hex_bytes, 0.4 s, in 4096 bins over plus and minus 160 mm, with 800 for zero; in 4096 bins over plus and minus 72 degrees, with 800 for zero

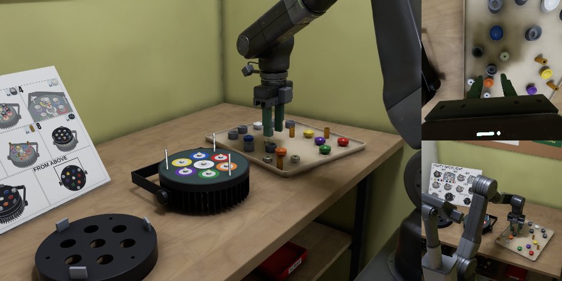R 149 341 1008, 0 100 0, 67 0 74, 40. Base. Camera 414, -1 34 94, 100 4 0

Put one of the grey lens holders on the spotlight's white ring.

84A7F4943800800800A2E800800800
